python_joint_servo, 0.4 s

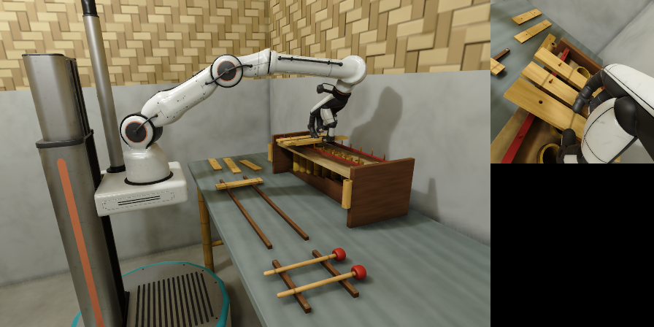R joints 18 54 44 -5 117 -148, 721 -90 186, -2 -2 -100, -1 100 -2, 18, tips 24 40 155, 26 94 156, 9 64 89, -15 61 80, -31 60 72. Torso joints 417. Base. Camera 111 -1031 434, 28 91 -29, 95 -31 -4
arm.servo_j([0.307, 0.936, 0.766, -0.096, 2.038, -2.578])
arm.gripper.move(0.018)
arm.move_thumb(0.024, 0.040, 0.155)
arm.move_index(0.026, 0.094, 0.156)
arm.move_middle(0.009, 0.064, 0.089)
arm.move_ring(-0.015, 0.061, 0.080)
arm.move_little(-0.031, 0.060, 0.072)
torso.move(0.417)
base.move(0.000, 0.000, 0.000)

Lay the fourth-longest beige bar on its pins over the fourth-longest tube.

arm.servo_j([0.306, 0.935, 0.781, -0.086, 2.020, -2.576])
arm.gripper.move(0.003)
arm.move_thumb(0.027, 0.061, 0.145)
arm.move_index(0.028, 0.075, 0.148)
arm.move_ring(-0.015, 0.061, 0.079)
